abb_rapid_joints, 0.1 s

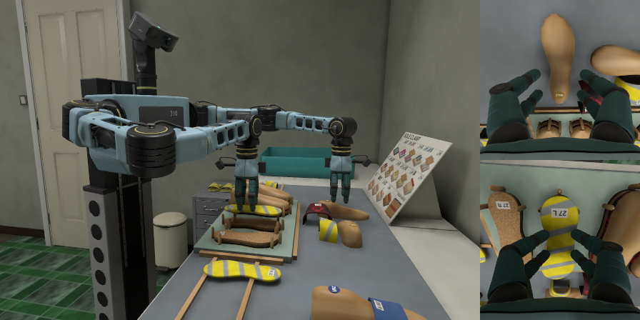R joints 79 15 -82 100 -100 97 155, 401 21 97, 1 0 -100, -32 95 0, 30, tips 18 -23 130, 19 24 130, -19 25 131, -19 -25 131. L joints 89 33 -93 55 -89 86 -53, 610 271 85, 0 0 -100, 25 -97 0, 56, tips 19 37 131, 19 -36 131, -19 -36 131, -19 36 131. Torso joints 645. Base. Camera 774 -707 366, -47 87 -17, 88 48 0
T_ROB_R: MoveAbsJ [79.0,14.6,-81.8,100.3,-100.2,96.9,155.3], vmax, fine, tool0;
T_ROB_R: g_MoveTo 30.5;
T_ROB_R: Set_thumb [18.0,-23.0,130.0];
T_ROB_R: Set_index [18.6,23.7,130.3];
T_ROB_R: Set_middle [-18.6,25.1,130.6];
T_ROB_R: Set_ring [-18.6,-24.7,130.6];
T_ROB_L: MoveAbsJ [88.8,32.7,-93.1,55.3,-88.8,86.2,-53.2], vmax, fine, tool0;
T_ROB_L: g_MoveTo 56.4;
T_ROB_L: Set_thumb [18.6,36.6,130.7];
T_ROB_L: Set_index [18.6,-36.1,131.0];
T_ROB_L: Set_middle [-18.6,-36.4,131.1];
T_ROB_L: Set_ring [-18.6,36.3,130.8];
Set_torso [644.8];
Set_base [0.0,0.0,0.0];

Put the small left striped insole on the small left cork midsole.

T_ROB_R: MoveAbsJ [78.1,15.0,-82.3,100.1,-100.7,96.1,155.3], vmax, fine, tool0;
T_ROB_R: g_MoveTo 15.6;
T_ROB_R: Set_thumb [18.9,-5.0,123.0];
T_ROB_R: Set_index [18.6,-6.3,117.2];
T_ROB_R: Set_middle [-18.6,-5.9,116.6];
T_ROB_R: Set_ring [-18.6,6.3,116.6];
T_ROB_L: g_MoveTo 57.0;
T_ROB_L: Set_thumb [18.6,36.2,130.7];
T_ROB_L: Set_index [18.6,-35.7,131.0];
T_ROB_L: Set_middle [-18.6,-36.8,131.2];
T_ROB_L: Set_ring [-18.6,36.7,130.8];
Set_base [0.0,-0.2,0.0];
